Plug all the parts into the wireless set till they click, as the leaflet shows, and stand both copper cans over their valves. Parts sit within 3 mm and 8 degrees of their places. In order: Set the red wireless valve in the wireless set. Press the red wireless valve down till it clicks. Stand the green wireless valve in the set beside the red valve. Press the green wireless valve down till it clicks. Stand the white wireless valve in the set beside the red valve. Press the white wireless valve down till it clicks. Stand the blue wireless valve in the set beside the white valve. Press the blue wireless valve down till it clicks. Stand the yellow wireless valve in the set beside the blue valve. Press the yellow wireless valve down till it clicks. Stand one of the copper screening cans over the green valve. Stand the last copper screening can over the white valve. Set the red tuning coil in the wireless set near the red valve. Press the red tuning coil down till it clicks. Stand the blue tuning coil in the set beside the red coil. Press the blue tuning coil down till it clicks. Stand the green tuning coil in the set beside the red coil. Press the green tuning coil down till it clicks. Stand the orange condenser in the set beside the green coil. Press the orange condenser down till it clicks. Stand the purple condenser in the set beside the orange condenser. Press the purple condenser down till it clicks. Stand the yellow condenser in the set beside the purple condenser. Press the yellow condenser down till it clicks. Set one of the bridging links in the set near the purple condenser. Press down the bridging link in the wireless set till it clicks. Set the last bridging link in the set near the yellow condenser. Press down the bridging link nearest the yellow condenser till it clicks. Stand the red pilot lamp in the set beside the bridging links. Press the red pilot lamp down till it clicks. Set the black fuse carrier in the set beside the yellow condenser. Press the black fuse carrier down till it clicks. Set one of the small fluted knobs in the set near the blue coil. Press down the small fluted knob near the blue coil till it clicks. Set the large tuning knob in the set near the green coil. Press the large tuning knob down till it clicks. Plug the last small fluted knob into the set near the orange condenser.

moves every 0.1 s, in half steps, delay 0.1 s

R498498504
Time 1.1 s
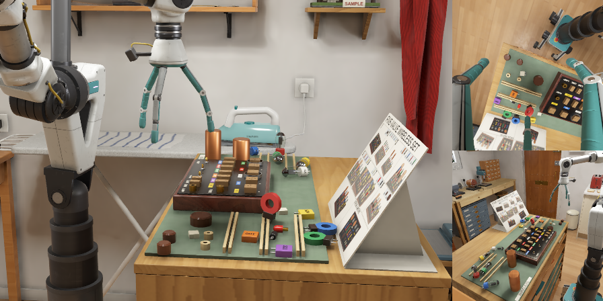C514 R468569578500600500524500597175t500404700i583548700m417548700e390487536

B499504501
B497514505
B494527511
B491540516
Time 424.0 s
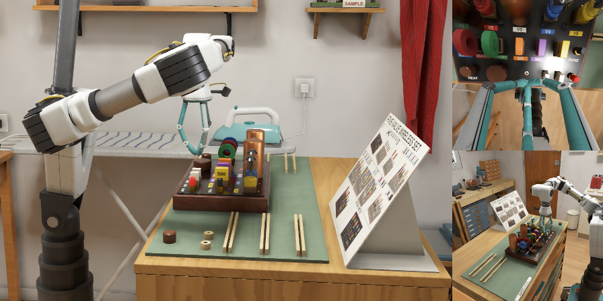C514 R481600657501600500445501416001t500493699i506504700m494504700e476534571

R476514340498530501500e419532346
R475514343498532501500e407536350
R475516343497532500500e394538357
R475516343497532500500
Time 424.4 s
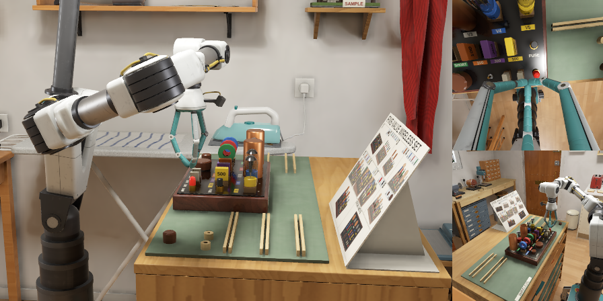C514 R477603630501600501432501427001t500493699i506504700m494504700e463538546

R475516343497530500500
R475516343498530501500
R475518343498530501500
R475520343498528501500e348566405
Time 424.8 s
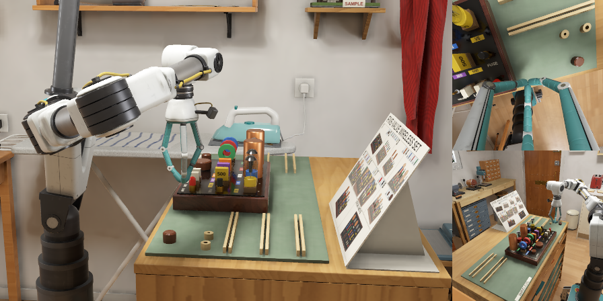C514 R473606604501600500421501439001t500493699i506504700m494504700e444546525

R476522347499526498500
R476524354499522498500
R480526376497518500500
R485528400497514500500
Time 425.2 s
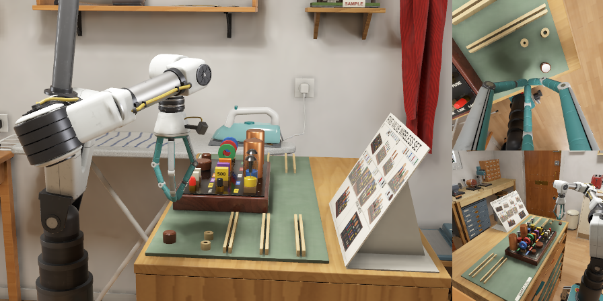C514 R470610579502600501413502451001t500493699i506504700m494504700e420557512

R490534438
R494538467
R496530488498502501500
hold
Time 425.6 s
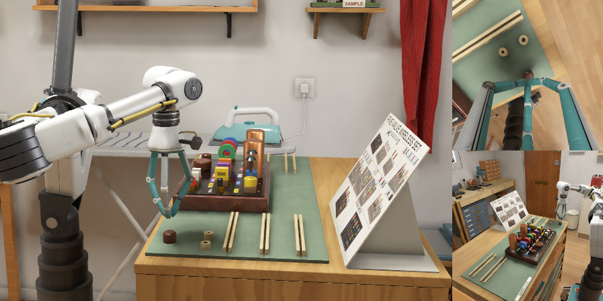C514 R468615568502600500410501455001t500493699i506504700m494504700e407564508

hold
hold
hold
Rt500483500i516509500m483509500
hold
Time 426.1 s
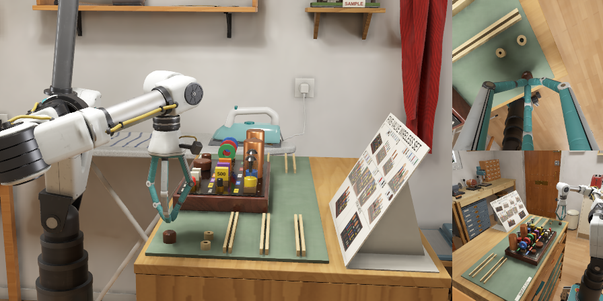C514 R468617568501600499410501456001t500493699i507504700m494504700e407565508

Rt500483500i514508500m485508500
hold
hold
hold
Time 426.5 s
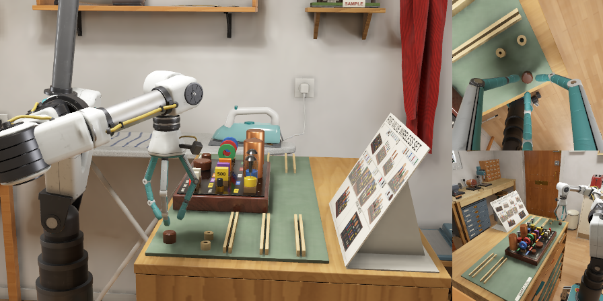C514 R468617568501600499410501456040t500473700i523513700m477513700e407565508

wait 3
R500504503
R500512503
R500526503
R500536503501500502500
R500542503
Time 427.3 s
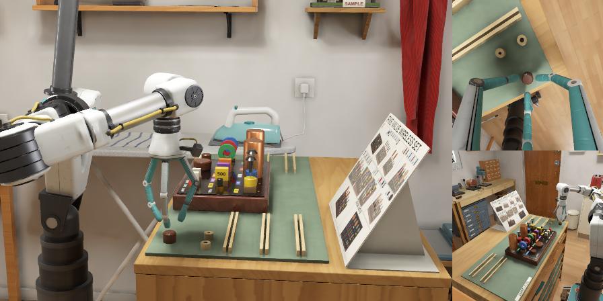C514 R468619568501600499410501456040t500473700i523513700m477513700e407565508

R500542503
R498536501
R498528501
hold
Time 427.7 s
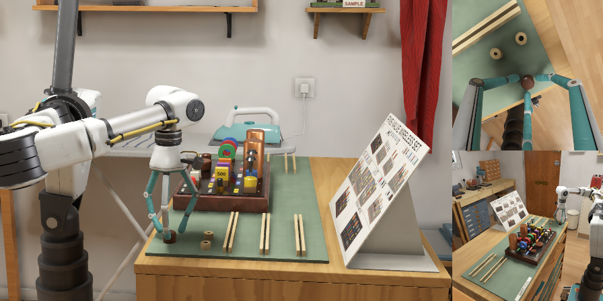C514 R468626568500600500410500456040t500473700i523513700m477513700e406567507

hold
hold
hold
Rt500513500i489493500m510495500
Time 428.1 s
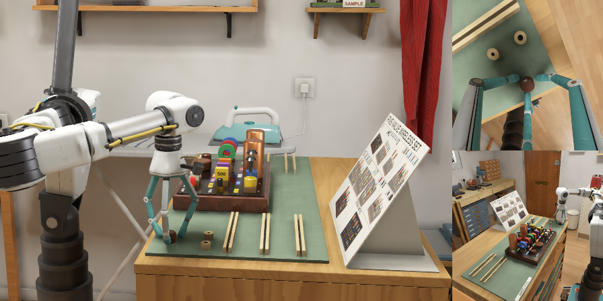C514 R468628568500600500410500456040t500473700i523513700m477513700e405567507

Rt500518500i481489498m519489498
Rt500518499i482490498m519489498
Rt500520497i481489495m520488496
Rt500523495i477487493m522487494
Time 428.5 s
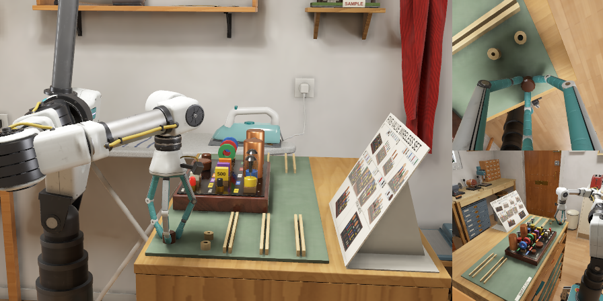C514 R468628568500600500410500456023t500483701i516509702m484509702e405567507

Rt500522495
Ri477486492
Rt500520494
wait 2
R497482502
R497458502500498500500
R498420501500494500500
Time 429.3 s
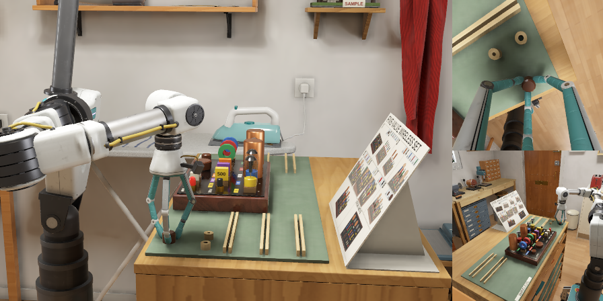C514 R468627568500600500410500456022t500485703i516511703m484510703e405567507

R498390504500490500500
R499372506500486500500
R498370511500484500500
R501386532498484501500e541448515
